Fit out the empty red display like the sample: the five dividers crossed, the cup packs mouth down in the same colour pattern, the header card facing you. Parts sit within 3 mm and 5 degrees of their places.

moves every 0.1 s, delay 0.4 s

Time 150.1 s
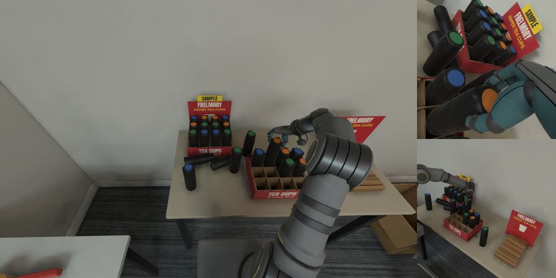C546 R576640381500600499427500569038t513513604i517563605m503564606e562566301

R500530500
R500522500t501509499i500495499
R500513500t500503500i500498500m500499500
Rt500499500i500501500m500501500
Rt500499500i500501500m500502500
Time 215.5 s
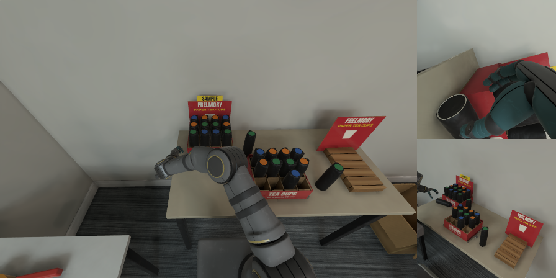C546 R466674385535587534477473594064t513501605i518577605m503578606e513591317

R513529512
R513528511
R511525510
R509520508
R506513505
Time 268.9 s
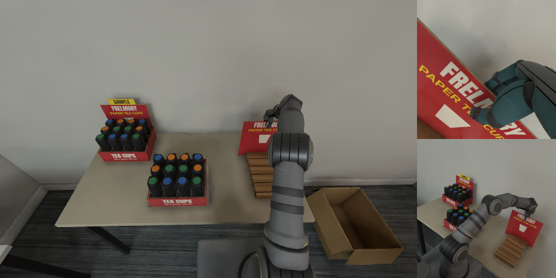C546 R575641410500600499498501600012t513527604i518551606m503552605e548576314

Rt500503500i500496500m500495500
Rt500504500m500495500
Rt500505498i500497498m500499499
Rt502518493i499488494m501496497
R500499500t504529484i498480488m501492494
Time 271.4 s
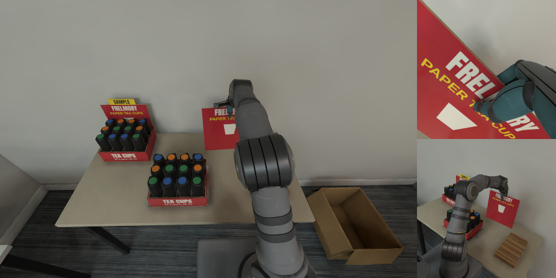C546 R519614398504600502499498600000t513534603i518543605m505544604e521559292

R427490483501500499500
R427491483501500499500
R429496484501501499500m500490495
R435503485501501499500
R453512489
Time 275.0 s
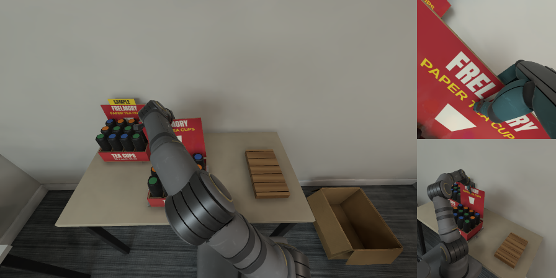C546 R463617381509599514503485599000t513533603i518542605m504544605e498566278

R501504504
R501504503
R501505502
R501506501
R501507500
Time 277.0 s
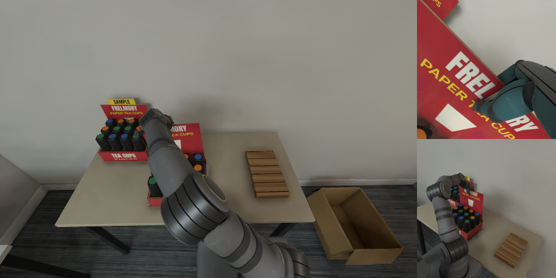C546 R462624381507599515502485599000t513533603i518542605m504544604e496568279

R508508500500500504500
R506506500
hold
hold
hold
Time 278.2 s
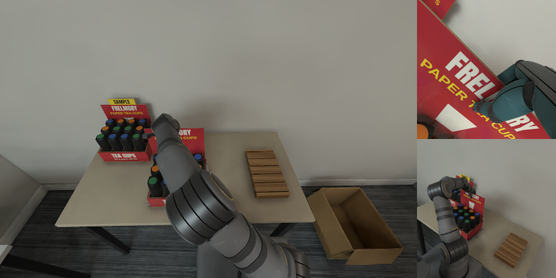C546 R465628381500599515502485599000t513533603i518542605m504544604e498566279

R502530501
R502529501
R501524501
R501518500t504522490i498481490m500494497
R502511500t501508497i499493497m500498499
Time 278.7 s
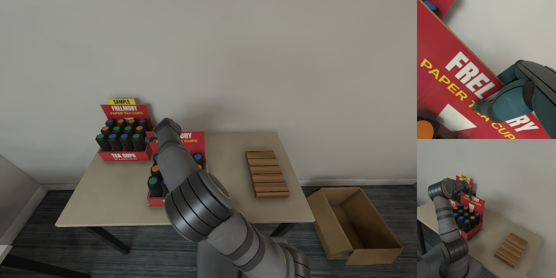C546 R466636382499599514503486599000t513533603i518542605m504544604e497568281

Rt500499500i500501500m500501500
Rt500499500i500501500m500501500
Rt500499500i500502500m500502500
Rt500498500i500502500m500502500
Rt500495500i500508500m500506500
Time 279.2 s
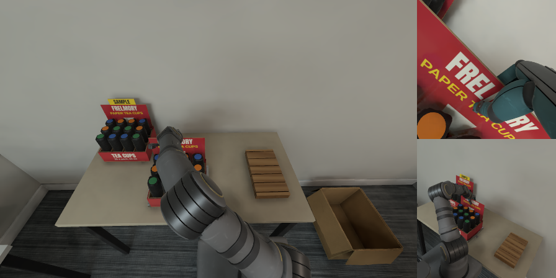C546 R466643382499599513503487599000t513532604i518543605m503544605e495570282

Rt500492500i500510499m500508500
Rt500494500i500508499
Rt500497500i500504500
hold
hold
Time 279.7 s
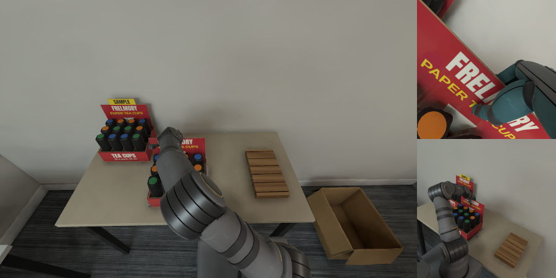C546 R466643382499599513503487599011t513527604i518550605m503550605e495570282

R501491501m500501500
R501481500500499500500
R503463500
R507448498500497500500t500496500i500504500m500504500e518480491
R518442494499494499500t500491500i500510500m500509500
R531445489498489499500t500490500i500511500m500510500
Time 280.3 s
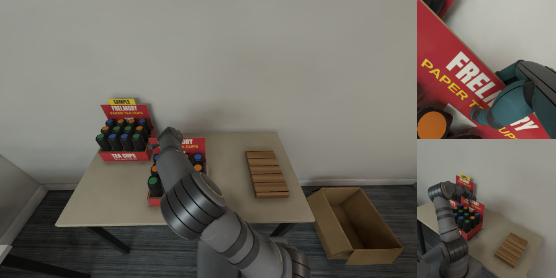C546 R466641382499599513502487599018t513524604i518554605m503554605e495570281

R545460483497484499500
R553475476496479498500
R556486470496477498500
R554490464496475498500
R550491459496475498500
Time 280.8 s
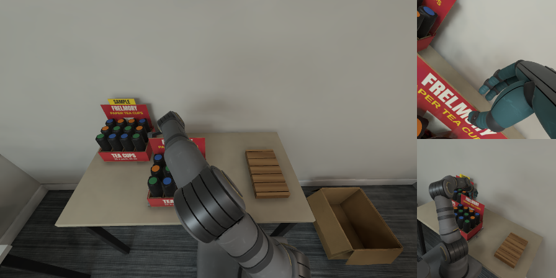C546 R472623380499599512495487599035t513516604i518564605m503563605e508558277

R546492454495475498500
R542492450495475498500
R538494447495475498500
R533500446495476498500
R527507449496479498500e553510474
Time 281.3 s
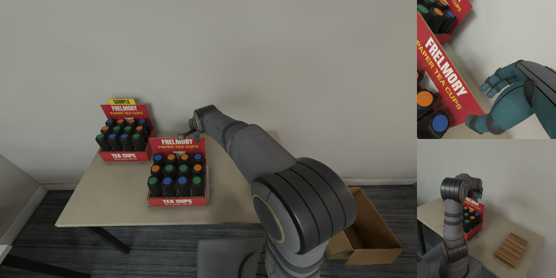C546 R492617366498600507464493593040t513514604i518566605m503565605e536548269

R519515463497485498500
R511520479
R504517492498496499500
R501510498
hold
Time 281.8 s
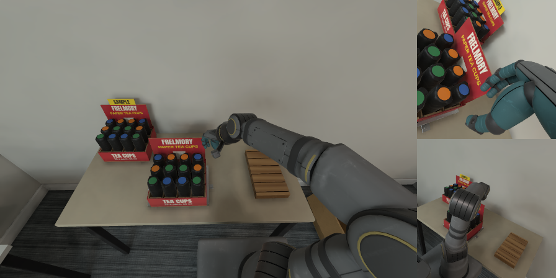C546 R505617346499600502436498577040t513513604i518566605m503565605e558550258

hold
hold
hold
hold
R500500501
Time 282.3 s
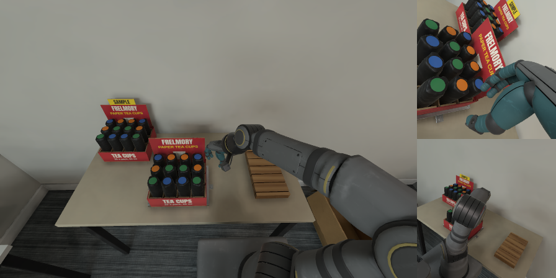C546 R507622342500600500432500573040t513513604i518566605m503565605e559551258

hold
hold
R500500501
hold
hold
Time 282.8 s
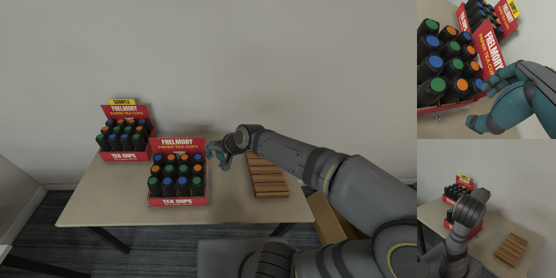C546 R507622342500600500432501573040t513513604i518566605m503565605e559551258

hold
hold
hold
hold
hold
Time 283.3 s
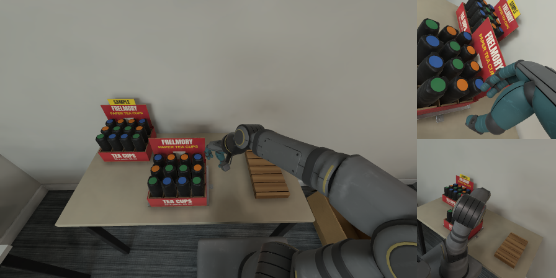C546 R507622342500600500432501573040t513513604i518566605m503565605e559551258

done
